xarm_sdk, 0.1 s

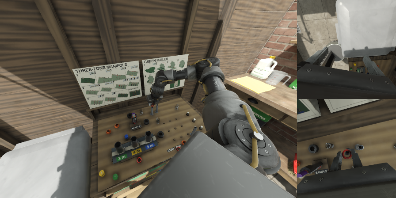R 548 -474 146, 36 -13 -93, -32 -95 0, 29. L 440 352 347, 0 0 -100, 80 -60 0, 110. Base. Camera 114 -57 693, 58 -51 -64, -66 -75 0
right.set_servo_cartesian([547.5, -474.2, 145.8, 179.8, -22.3, -18.7])
right.set_gripper_position(224)
left.set_servo_cartesian([440.4, 351.7, 346.6, 179.8, 0.0, 53.0])
left.set_gripper_position(850)
base.move(0.0, 0.0, 0.0)

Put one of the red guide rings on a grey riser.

right.set_servo_cartesian([547.9, -474.0, 141.2, 179.8, -22.0, -19.0])
right.set_gripper_position(187)
left.set_servo_cartesian([440.7, 352.1, 346.3, 179.8, 0.0, 53.0])
